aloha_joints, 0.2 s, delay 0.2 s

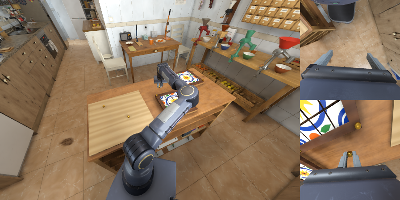R joints -47 -55 -86 69 -72 71 16, 42 -790 92, 8 -28 -96, 97 25 1, 16. L joints -22 10 -1 83 -18 94 21, 405 183 324, 0 0 -100, 0 100 0, 110. Torso joints 514. Base. Head -79 47. Camera -14 -80 667, 13 -67 -73, -98 -20 0
[-0.383, 0.173, -0.017, 1.454, -0.323, 1.642, 0.364, 1.00, -0.812, -0.956, -1.506, 1.200, -1.255, 1.246, 0.281, 0.15, 0.514, 0.000, 0.000, 0.000, -1.373, 0.820]

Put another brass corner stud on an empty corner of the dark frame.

[-0.383, 0.172, -0.017, 1.454, -0.323, 1.642, 0.363, 1.00, -0.769, -1.018, -1.520, 0.938, -1.224, 1.286, 0.053, 0.00, 0.514, 0.000, 0.000, 0.000, -1.373, 0.820]
